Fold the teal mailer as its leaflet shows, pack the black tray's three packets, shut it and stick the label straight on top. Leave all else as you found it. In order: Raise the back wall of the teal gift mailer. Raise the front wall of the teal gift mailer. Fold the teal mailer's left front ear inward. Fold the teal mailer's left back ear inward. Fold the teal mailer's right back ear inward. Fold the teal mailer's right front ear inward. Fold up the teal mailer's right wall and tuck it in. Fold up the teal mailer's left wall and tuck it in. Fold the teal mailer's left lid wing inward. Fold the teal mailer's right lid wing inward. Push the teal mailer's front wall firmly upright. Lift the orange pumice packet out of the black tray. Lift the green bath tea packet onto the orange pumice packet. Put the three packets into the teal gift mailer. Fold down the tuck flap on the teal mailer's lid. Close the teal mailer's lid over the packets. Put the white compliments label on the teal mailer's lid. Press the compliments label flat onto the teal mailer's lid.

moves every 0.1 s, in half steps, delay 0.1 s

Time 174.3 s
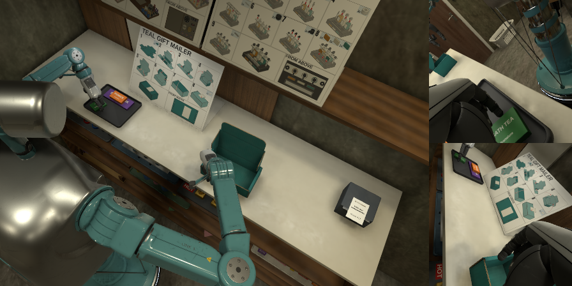C558 R504752380499600503478496598033t515514625i515580625m506543574e519699284 L383781473500600500432500573034t515487624i515419625m506456574e332725435

Lt500494500i500505500m500500499
L500500500t501491499i501509499m500500497
L500496500t501489498i501511498
L500488500t500489498i501511498m500500497
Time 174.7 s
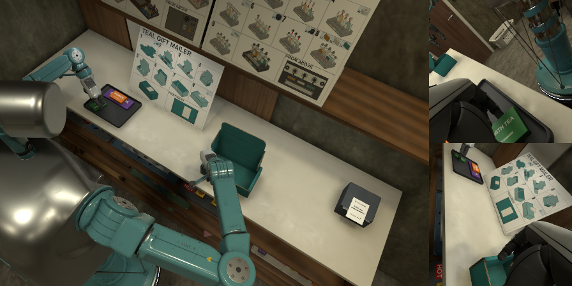C558 R504752380499600503478496598033t515514625i515580625m506543574e519699284 L383780473500600500432500573025t515481624i515425625m506456573e332725435

L500478500m500500497
L500460500m500500497
L500448500m500500497
L500460500t501490499m500500497
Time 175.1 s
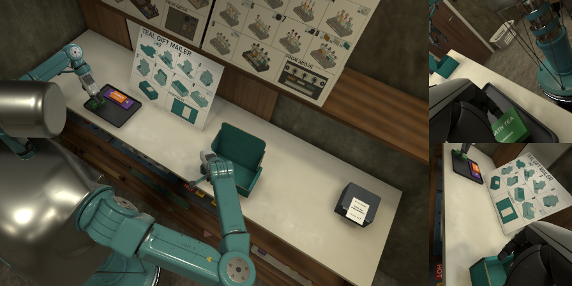C558 R504752380499600503478496598033t515514625i515580625m506543574e519699284 L383774473500600500432500573025t515480624i515426625m506456569e331724435

L500484500
Lm500500497
hold
Lm500500497
L504500502500492500500
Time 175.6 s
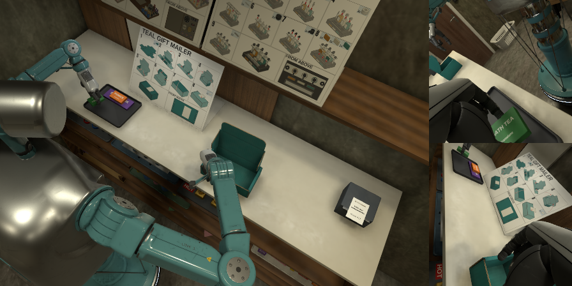C558 R504752380499600503478496598033t515514625i515580625m506543574e519699284 L383771473500600500432500573025t515480624i515426625m506456565e330723436

L509500505500476500500e486500496
L513500506500466500500m500499499
L513500506500462500500
L515500506500460500500
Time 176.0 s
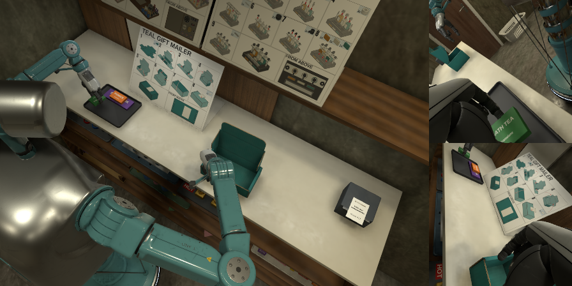C558 R504752380499600503478496598033t515514625i515580625m506543574e519699284 L385771473500600500422500563025t515480624i515426625m506456563e328723435

L515498508500460498500
L515500506500462498500
L515500506500462500500
L515500506500462500500
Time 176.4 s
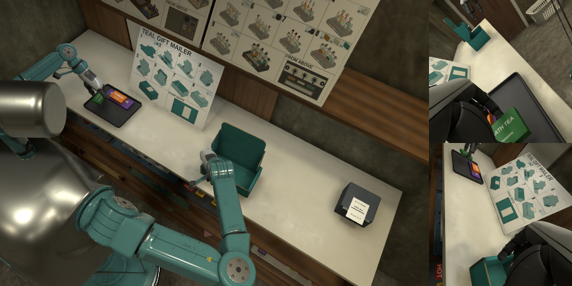C558 R504752380499600503478496598033t515514625i515580625m506543574e519699284 L388771475500600500408500538025t515480624i515426625m506455563e324725432

L515498508500462500500
L513500506500462500500
L515500506500460500500
L515500508500460500500
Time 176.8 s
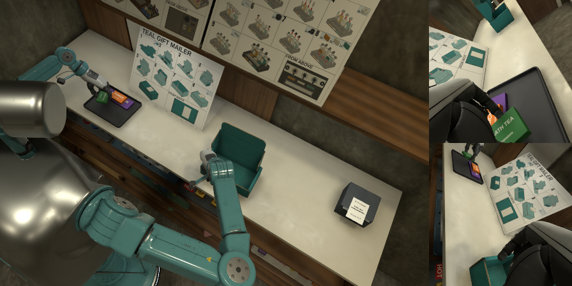C558 R504752380499600503478496598033t515514625i515580625m506543574e519699284 L391771476500600500401500512025t515480624i515426625m506455563e321727429

L515500508500462498500
L515500506500462498500
L515500506500462500500
L515498506500462500500
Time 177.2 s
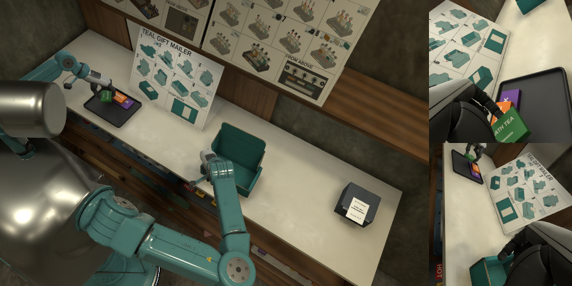C558 R504752380499600503478496598033t515514625i515580625m506543574e519699284 L394771477500600500401500483025t515480624i515426625m506455563e320729427

L515500506500462500500
L515500506500460500500
L515500506500460500500
L515498506502462500500
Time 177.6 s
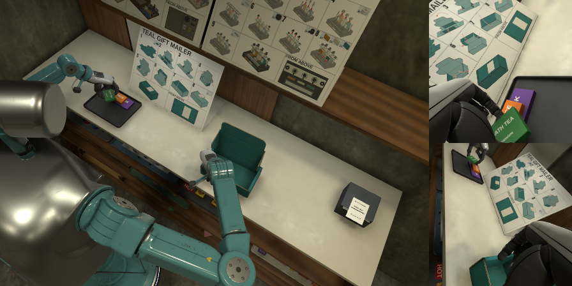C558 R504752380499600503478496598033t515514625i515580625m506543574e519699284 L397770479500600500410500456025t515480624i515426625m506455563e320731425

L515500506500462500500
L515500506500462500500
L517500506500462500500
L515500508500462500500
